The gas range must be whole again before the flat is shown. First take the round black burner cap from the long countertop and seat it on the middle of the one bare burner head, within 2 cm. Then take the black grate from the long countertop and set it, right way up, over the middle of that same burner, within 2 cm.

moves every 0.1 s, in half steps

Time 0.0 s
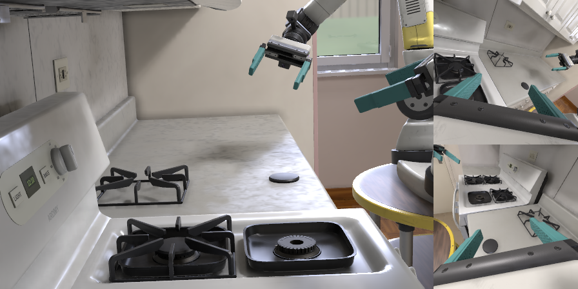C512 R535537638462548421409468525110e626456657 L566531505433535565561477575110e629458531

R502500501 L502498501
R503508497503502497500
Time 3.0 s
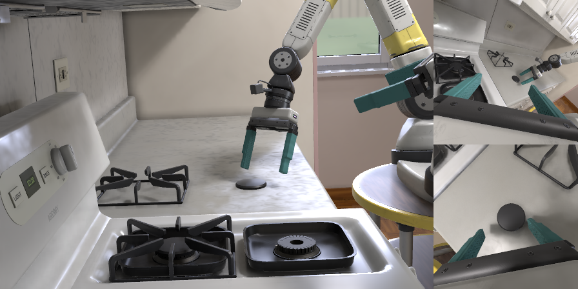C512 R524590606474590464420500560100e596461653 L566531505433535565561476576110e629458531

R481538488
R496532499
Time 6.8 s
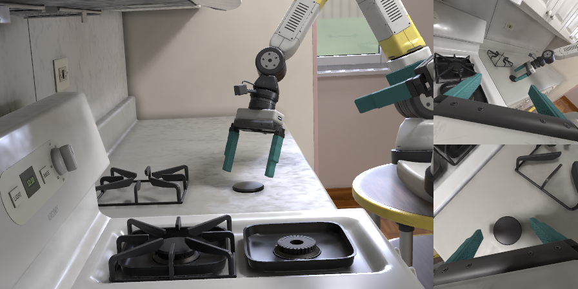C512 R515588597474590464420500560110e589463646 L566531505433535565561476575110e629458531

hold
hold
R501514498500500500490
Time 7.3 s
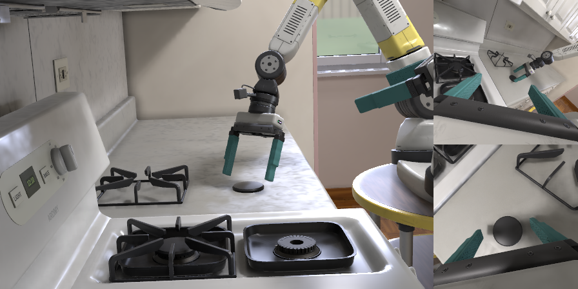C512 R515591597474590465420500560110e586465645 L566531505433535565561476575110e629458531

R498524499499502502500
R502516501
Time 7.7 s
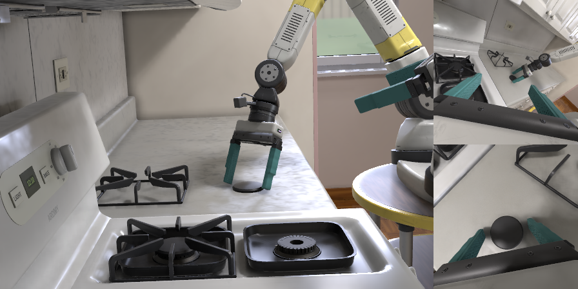C512 R514595596473590465420500560100e583467646 L566531505433535565561476575110e629458531

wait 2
R502500501500500500460
R502500501500500500460
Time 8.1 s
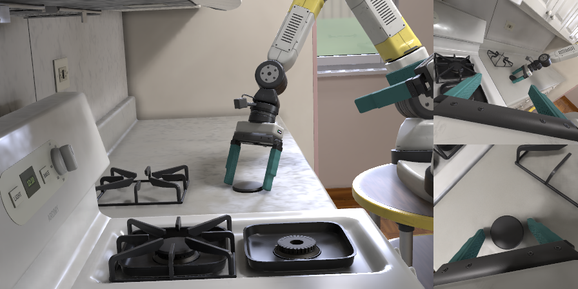C512 R514596596473590465420500560100e583467646 L566531505433535565561476575110e629458531

R501498503500500500460
R501498503
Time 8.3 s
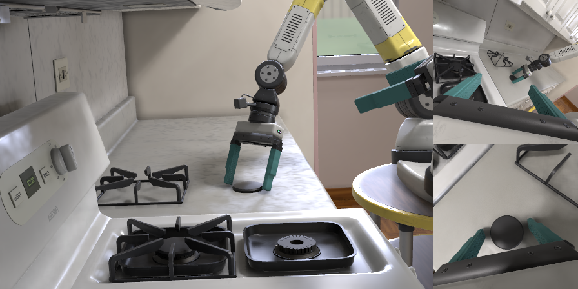C512 R514596596473590465420500560097e583467646 L566531505433535565561476575110e629458531

hold
R502498501500500500460
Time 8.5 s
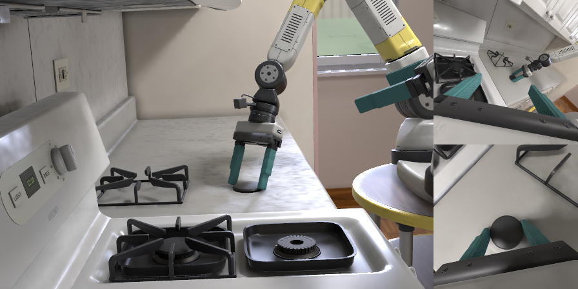C512 R514596596473590465420500560073e583467646 L566531505433535565561476575110e629458531

R502498501500500500490
R502498501500500500490
R501498503500500500490
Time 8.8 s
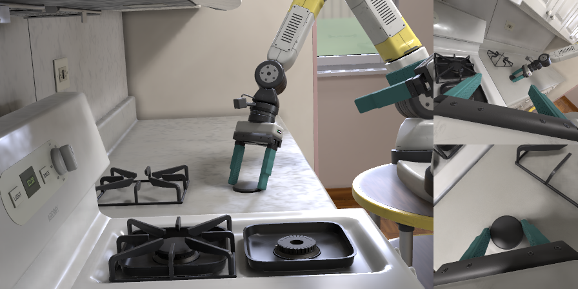C512 R514596596473590465420500560073e583467646 L566531505433535565561476575110e629458531

hold
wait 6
R503472497 L512498481
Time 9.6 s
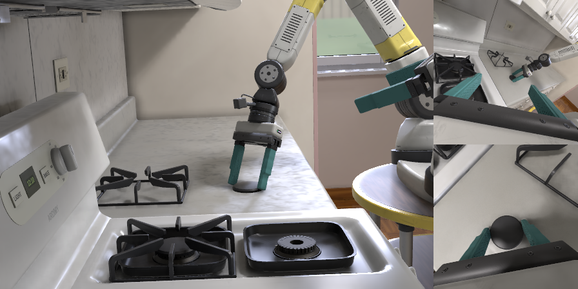C512 R514596596473590465420500560073e583467646 L566531505433535565561476575110e629458531

R505442491e540478494 L521498459
R510420476 L527498448
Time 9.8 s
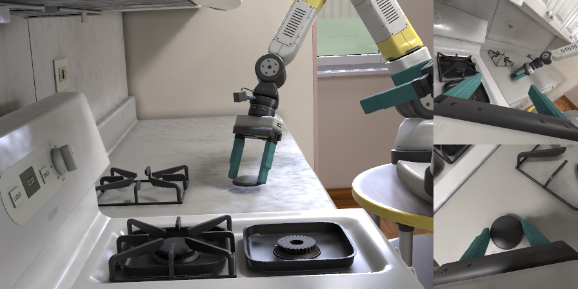C512 R514590595473590465420500560073e587464645 L568531500433535565561476575110e629459528

R511416457 L526498445
R515438433 L526498443
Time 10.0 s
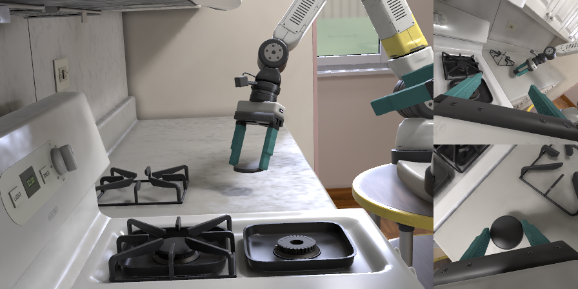C512 R516581591473590465420500560073e594461642 L571531494433535565561476576110e628461523

R519466412 L525500447
R523486400 L523500455
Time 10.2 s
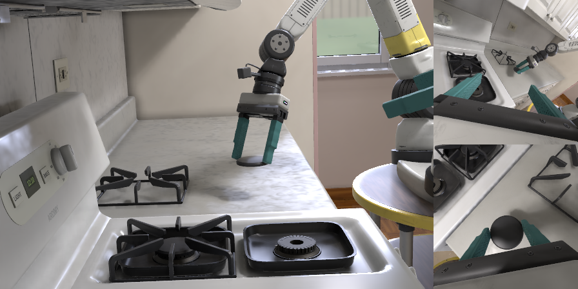C512 R518577581474590465420500560073e596460638 L574531488433535565561476575110e628463518

R524494396 L520498462
R522498396 L512498481
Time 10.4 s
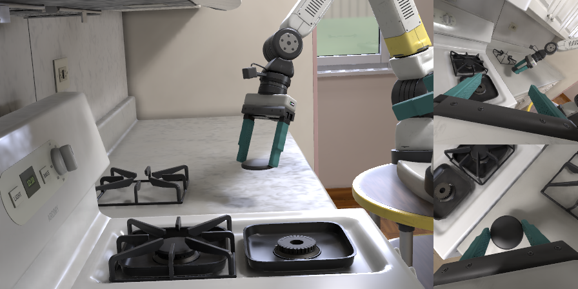C512 R519576572474590465420500560073e596460631 L576531484433535565561476575110e628464515

R524498398
R524498398497502501500 L501498503
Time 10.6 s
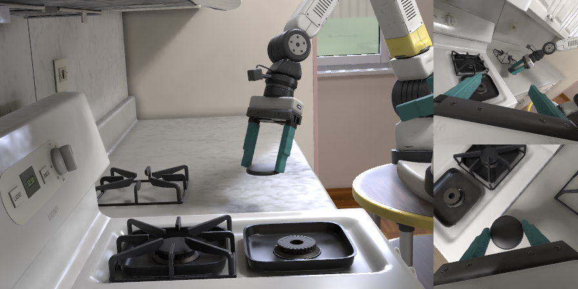C512 R522576558474590465420500560073e596461624 L576531482433535565561476575110e628465514

R524498398e513512418
R524498398e523514407
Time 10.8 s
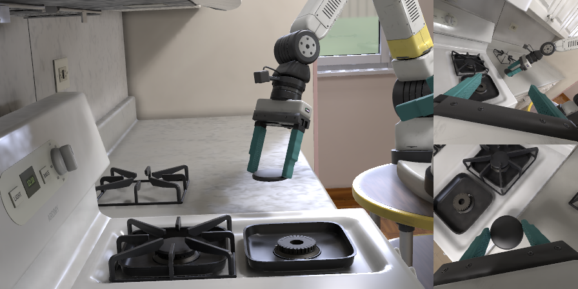C512 R525576546473590465421500561073e597462616 L576531482433535565561476576110e628465514

R524498396e528520404
R524500398e531526403
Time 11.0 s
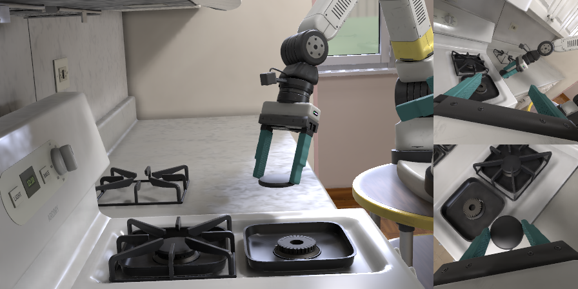C512 R527576534473590465421500561073e601464605 L576531482433535565561476576110e628465514

R524504398e530532405
R524510398e529538408
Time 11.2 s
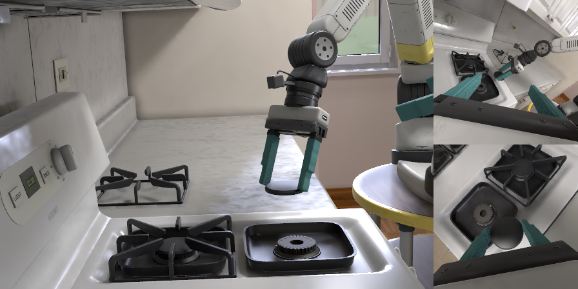C512 R530577523473590465421500561073e604467595 L576531482433535565561476576110e628465514

R522516404e528544412
R519516418e523542426
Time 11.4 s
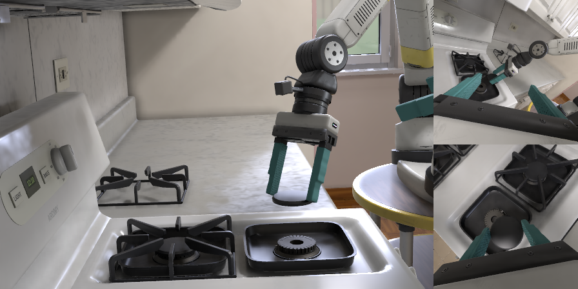C512 R532579512473590465421500561073e608472585 L576531482433535565561476576110e628464515

R515514438499502502500e513534445
R508508469e505520472
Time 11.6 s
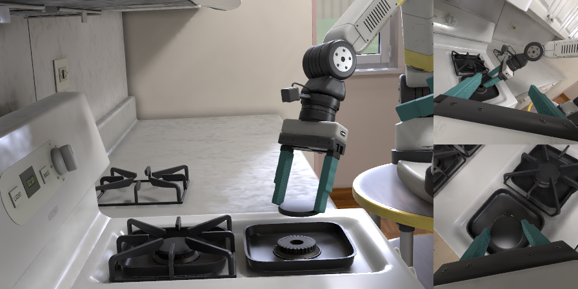C512 R534581504472590465421499561073e610476579 L576531482433535565561476575110e628464515

R504500493
hold
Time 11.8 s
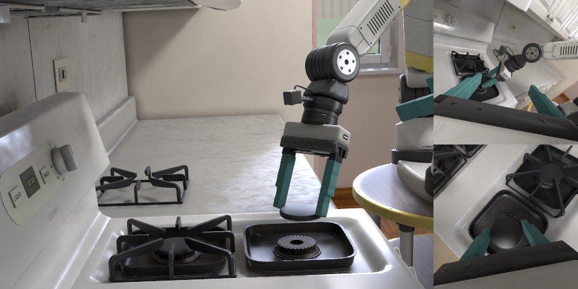C512 R534581503472589465421499562073e610476578 L576531482433535565561476575110e628464515

R503498503
hold
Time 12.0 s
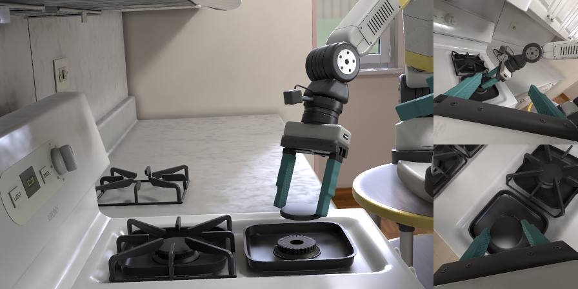C512 R534581503472589465421500562073e610476578 L576531482433535565561476575110e628464515

hold
L503498503
L505496504
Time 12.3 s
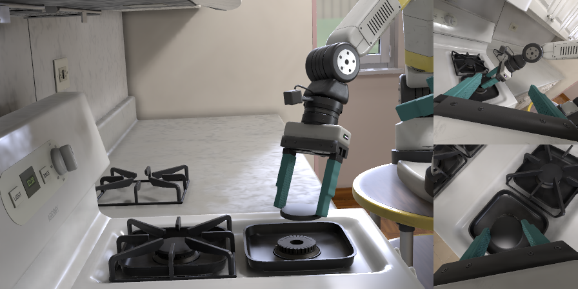C512 R534581503472589465421499562073e610476578 L576531482433535565561476575110e628464515

hold
L503498503
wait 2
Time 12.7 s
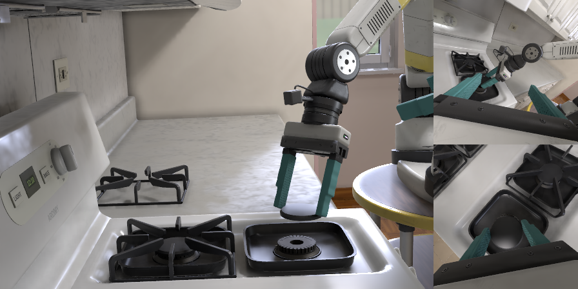C512 R534581503472589465421499562073e610476578 L577531482433535565561476575110e628464515

R492522491501500498500
R485544483
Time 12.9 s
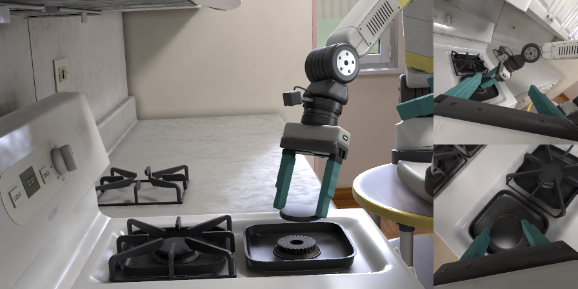C512 R533583502473590465421500562073e609478576 L577531482433535565561476575110e628464515

R488550486
R495540494
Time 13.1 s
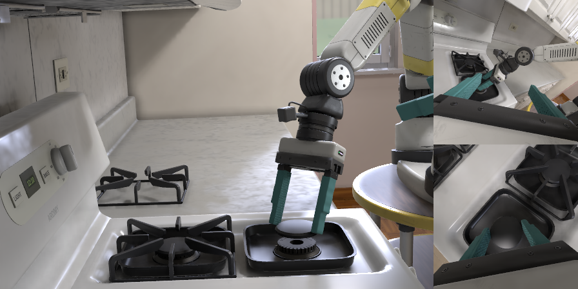C512 R531589500473590466421500562073e606481573 L576531482433535565561476575110e628464515

R498526499
R501516503500500500523
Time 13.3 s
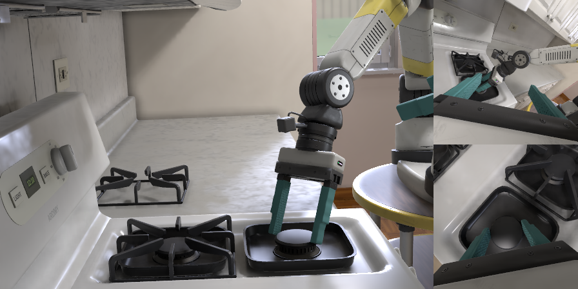C512 R531593500473590466421500562073e605483572 L577531482433535565561476575110e628464515

hold
hold
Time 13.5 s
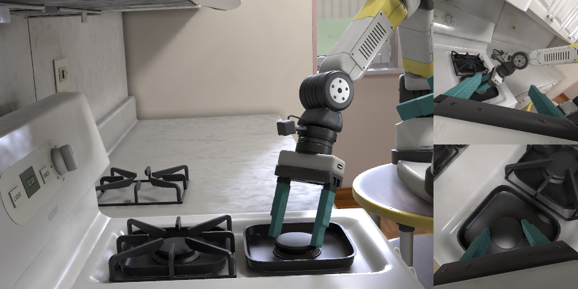C512 R531594500473590466421500562073e604483572 L577531482433535565561476575110e628464515

hold
hold
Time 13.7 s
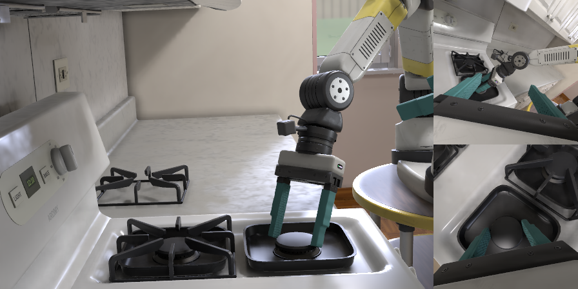C512 R531594500473590466421500562085e604483572 L577531482433535565561476575110e628464515

hold
hold
hold
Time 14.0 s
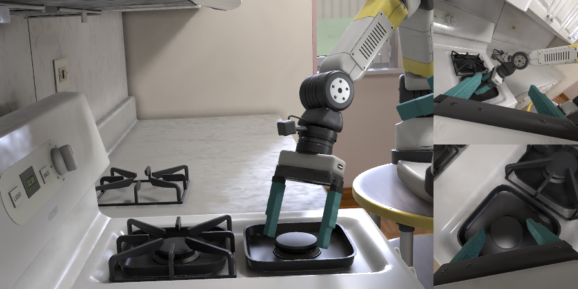C512 R531594500473590466421500562096e604483572 L577531482433535565561476575110e628464515

R502472501
R499442504
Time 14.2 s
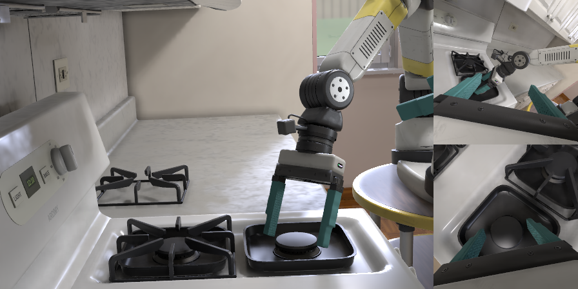C512 R531592500473590466421500562096e605483572 L577531482433535565561476575110e628464515

R493420517
R481416534500500500460
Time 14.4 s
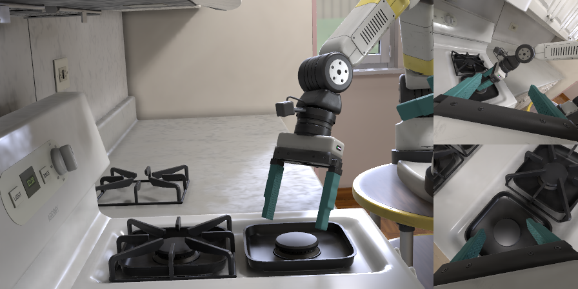C512 R531586500473590466421500562096e607479575 L577531482433535565561476575110e628464515

R465440558497502501460
R450470579497504501460
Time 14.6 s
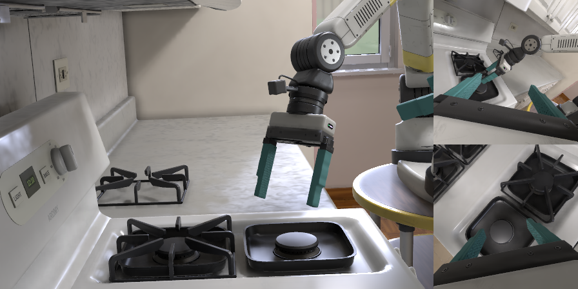C512 R527576507472590465422500562096e607475580 L577531482433535565561476575110e628464515

R445490590
R444496591499504502500
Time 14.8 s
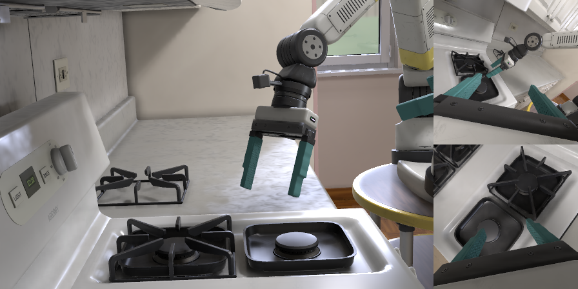C512 R520575516472589465422500563082e603473586 L577531482433535565561476575110e628464515

R444498591499504502460
R446498592499504502464
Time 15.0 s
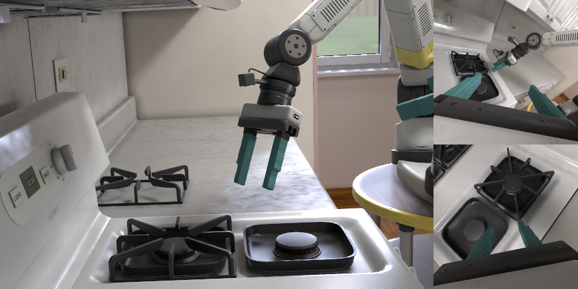C512 R515575524471589465423500564056e599471591 L577531482433535565561476575110e628464515

R446498592499504502500
R444498591497504501500
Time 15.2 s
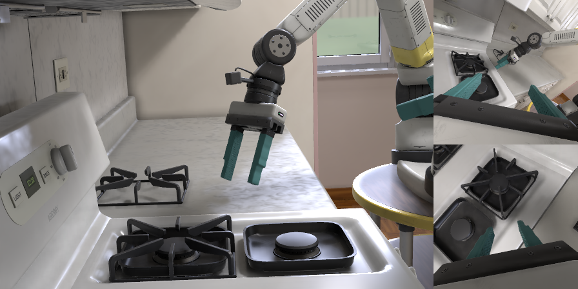C512 R507575536470589465424500565049e595470596 L577531482433535565561476575110e628464515

R444498591497504501500
R444498591499504502500
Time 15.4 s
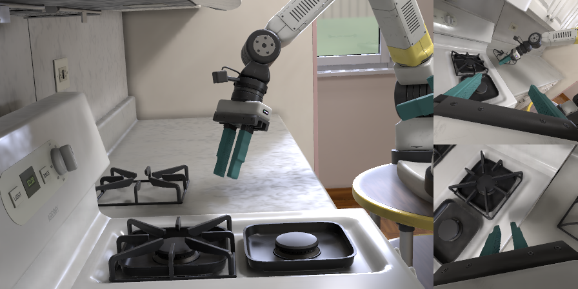C512 R500575546469588465425500566025e591469602 L577531482433535565561476575110e628464515

R447498590499504502500
R444496591499504502500
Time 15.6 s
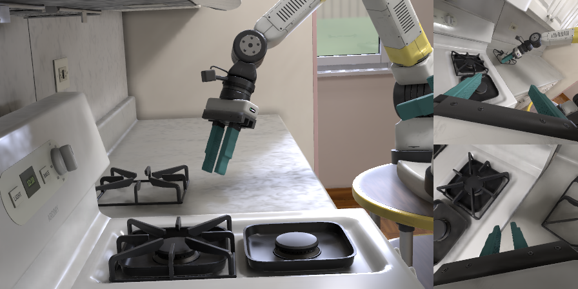C512 R494575556468588465426500568025e587470607 L577531482433535565561476575110e628464515

R444496591499504502500
R445498590497504501500
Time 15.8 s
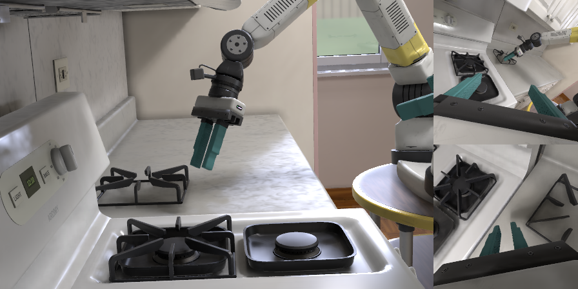C512 R488575566467588465427500569025e583470611 L577531482433535565561476575110e628464515

R444498591497504501500
R444498591499504502500
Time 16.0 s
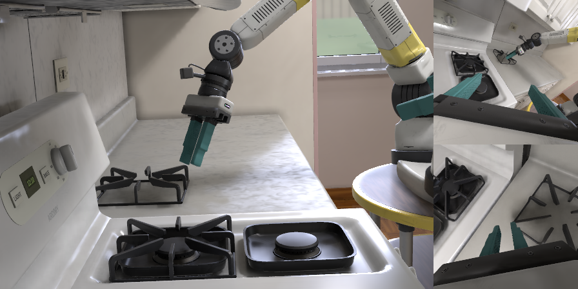C512 R481575576466587465428500570025e579471616 L577531482433535565561476575110e628464515

R446500592499504502500
R447504590497504501500
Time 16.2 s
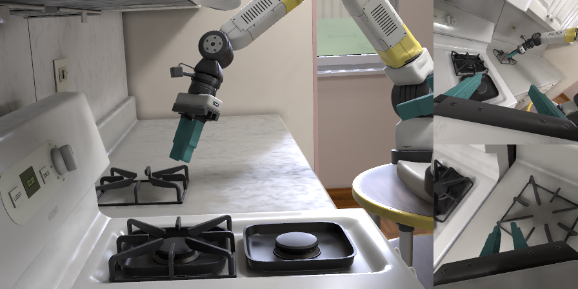C512 R475575586465587465429500571025e575473620 L577531482433535565561476575110e628464515

R447514588497504501500
R449522582499504502500
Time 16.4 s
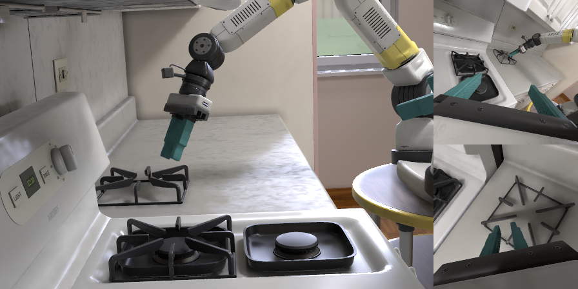C512 R469576595465587465430501572025e570476624 L577531482433535565561476575110e628464515

R460524567499504502500
R472520548
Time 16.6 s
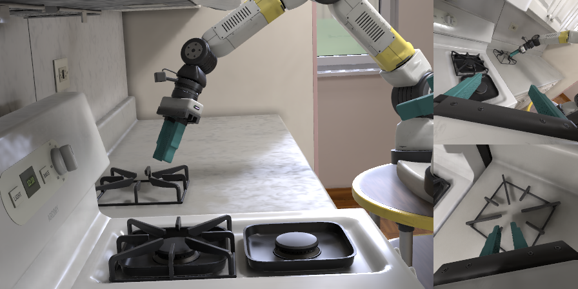C512 R463579603464586465431500573025e566479627 L577531482433535565561476575110e628464515

R488512526
R497502510
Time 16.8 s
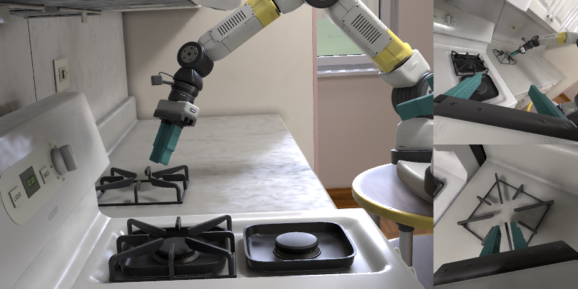C512 R461581606464586465431500573025e564480629 L577531482433535565561476575110e628464515

hold
hold
R497516497499500502500
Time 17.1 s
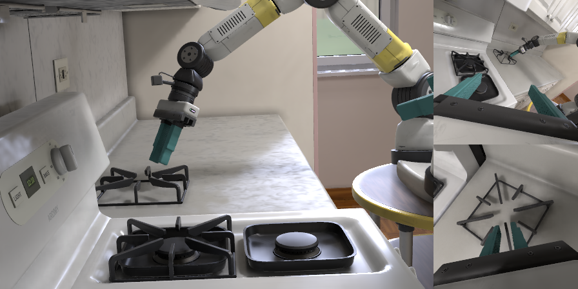C512 R461581606463586465432500573025e564480629 L577531482433535565561476575110e628464514

R492534493
R495540496
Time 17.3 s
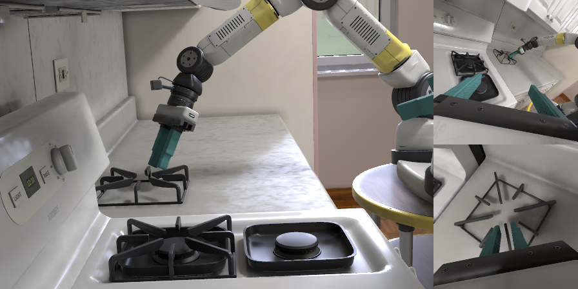C512 R460585605463586465431500573025e562482629 L577531482433535565561476575110e628464515

R500532500499502502500
R504522501
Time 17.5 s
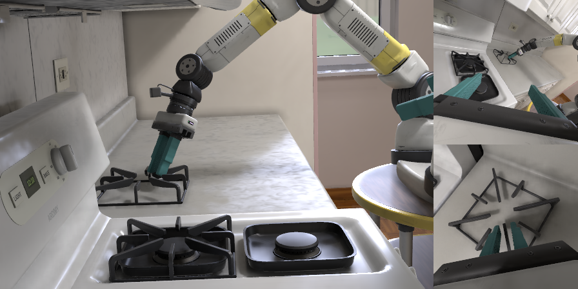C512 R460589605462586465432500573025e561484629 L577531482433535565561476575110e628464515

R502512501
hold
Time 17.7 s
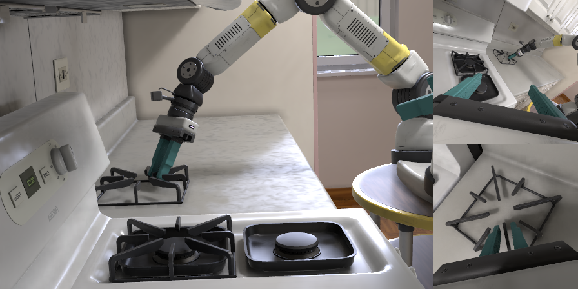C512 R460590605462586465432500573025e560484629 L577531482433535565561476575110e628464515

R501500503
R501498503500500500475
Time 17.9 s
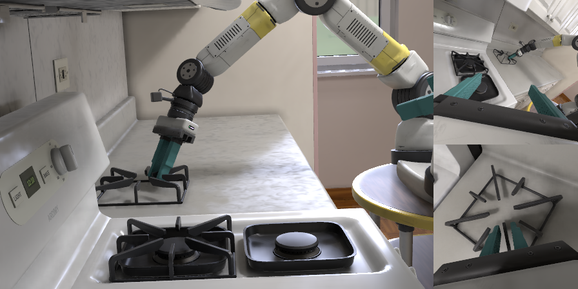C512 R460591605462586465432500573025e560484629 L577531482433535565561476575110e628464515

hold
hold
hold
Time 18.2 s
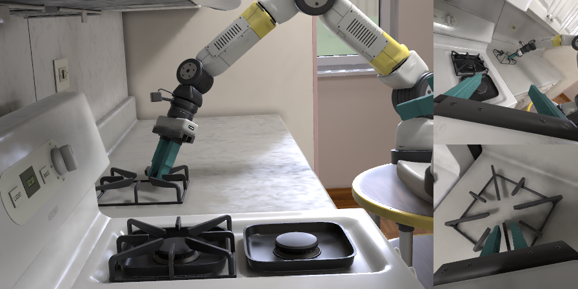C512 R460591605462586465432500573015e560485629 L577531482433535565561476575110e628464515

hold
hold
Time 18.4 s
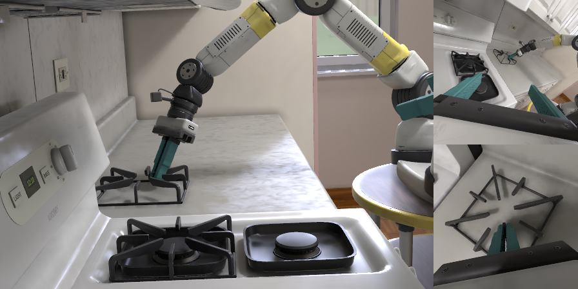C512 R460591605462586465432500573006e560485629 L577531482433535565561476575110e628464515

hold
hold
R503476503
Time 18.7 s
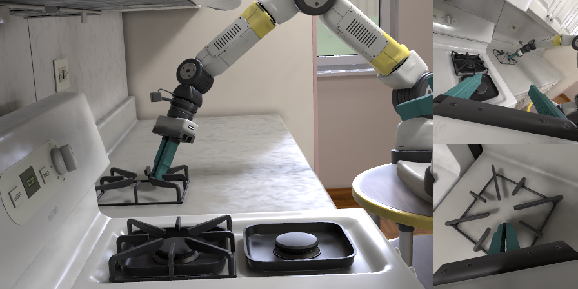C512 R460591605463586465432500573006e560485629 L577531482433535565561476575110e628464515

R504450501
R506424494
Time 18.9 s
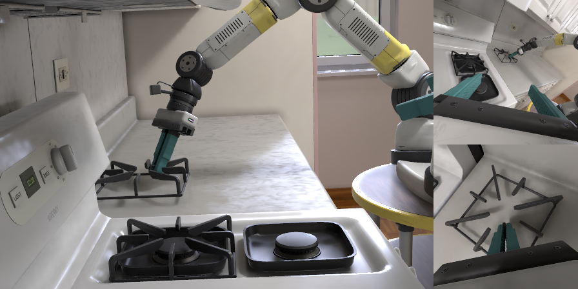C512 R460584604463587466432500573006e562483628 L577531482433535565561476575110e628464515

R512414487
R519424481
